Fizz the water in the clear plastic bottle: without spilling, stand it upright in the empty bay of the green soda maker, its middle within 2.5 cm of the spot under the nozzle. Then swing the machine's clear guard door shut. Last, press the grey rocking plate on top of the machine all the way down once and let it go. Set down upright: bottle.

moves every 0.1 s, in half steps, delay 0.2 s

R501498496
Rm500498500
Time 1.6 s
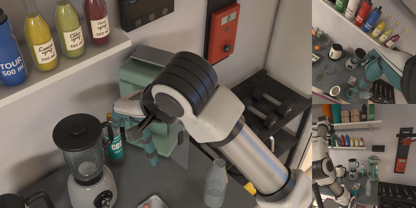C543 R482631367500600500436500577096t515488623i521606624m504606625r487607622e560651325

Ri498500500m500481499r500489501
Ri496500500m500456485r500458494
Ri495500500m502445462r502436467
Rm502458456r503449447
Ri498500500m502482468r502477457
Rr501496478
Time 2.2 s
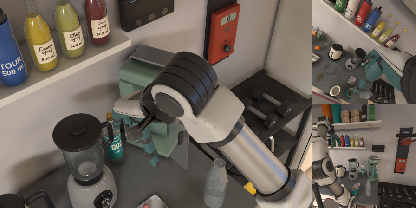C543 R481631367500600500436500577073t515488623i516605624m505548591r489543591e560651325

Rm500499494r500499493
Rt500501500i500499500m500500496r500500495
R504500499502498501500t500512501i500489501
R511506501504494501500t500514501i500488501
R521516509509488502500t500515501i500485501
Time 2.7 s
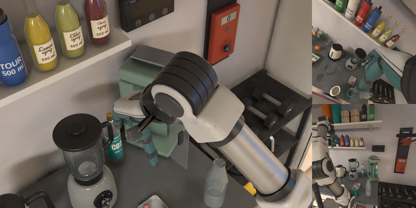C543 R481631367500600500436500577070t515489623i516604624m506544575r490540567e560651325

R531528517514482505500t500513500i500487500
R543540522518476506500t500507501i500492501m500500499r500500499
R552548528520470507500t501523498i501478498m500500497r500500497
R555550532522468507500t500508500i500492500m500500499r500500499
R558552533523466509500t501523496i501479496m500499498r500501498
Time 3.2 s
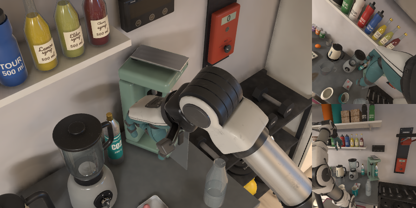C543 R490640373495599512424489564035t515512625i516580626m506544574r490540565e576657318

R553550532523468509500t499491500i499511500m500500502r500500502
R553552532523468509500
R553552530522468507500m500500502
R555552532524468506500
R556552534524468506500
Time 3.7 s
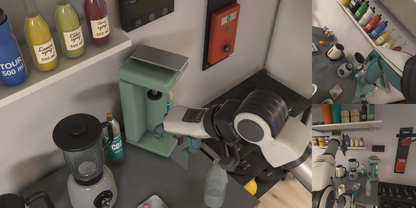C543 R503654383482594528410472535035t515513624i515582625m506544574r490540566e601669318

R555552532522468507500
R553550532522468507500
R555552532522468507500
R555552532522468507500
R553552532522468507500
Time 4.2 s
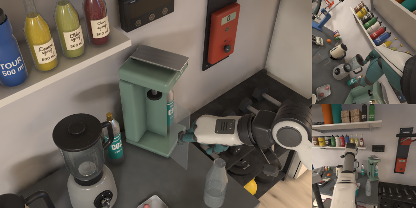C543 R517667393466586539407462501037t515511624i515583625m506543575r490540566e626685331

R554554534523466509500
R554552534522468507500
R556554534522468507500
R554554536524468506500
R554554536522466507500e536602578
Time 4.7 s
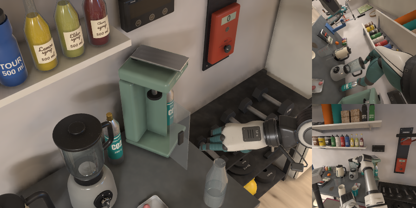C543 R530681403448574542415459467037t515511624i515583625m506543575r490540566e645710353

R552552535522468505500e525586550
R554552534522468507500e517576529
R552552535522468507500e510548498
R554552536522468507500e505522478
R554552536524468506500e503506477
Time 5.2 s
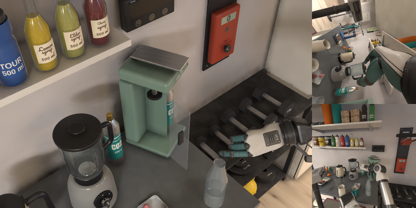C543 R544696413431561538433464436037t515511624i515583625m506543575r490540566e651732365

R554552536524468506500e502504491
R552552537522468505500e501504504
R553552539522468505500e500502516
R553552539522468507500e500502525
R548554538524468506500e499504529
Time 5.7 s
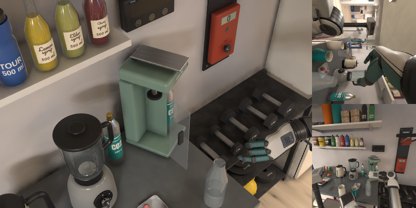C543 R557709423417550527457475413037t515511624i515583625m506543575r490540566e652734364

R539554534524470504500e498502535
R523560527522470505500e496498536
R503564520519472503500e495490530
R482564513517476502500e494480524
R470562505515480502500e493470520
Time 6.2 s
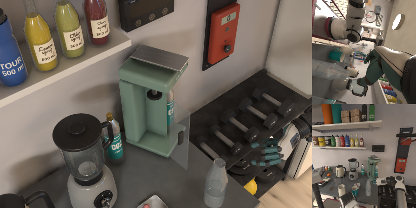C543 R565725431409540512484491402037t515511624i515583625m506543575r490540566e651735371

R471550501511484503500e493470514
R479532497507490502500e494476510
R489516497e495486505
hold
R500498498501500498500
